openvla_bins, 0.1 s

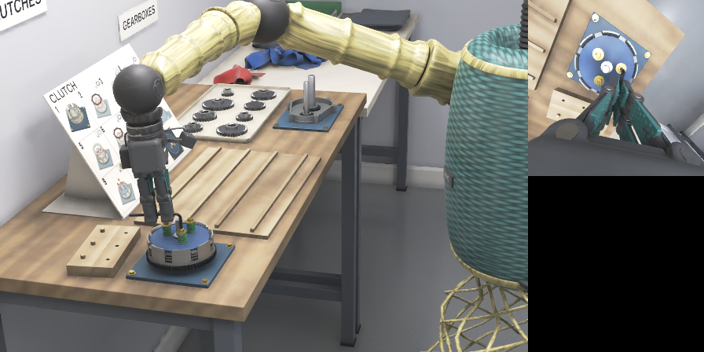R -190 65 1589, 11 93 36, -2 37 -93, 4. Base. Camera 793, -3 -92 -39

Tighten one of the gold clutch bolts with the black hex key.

130 125 133 129 164 143 0 128 128 128
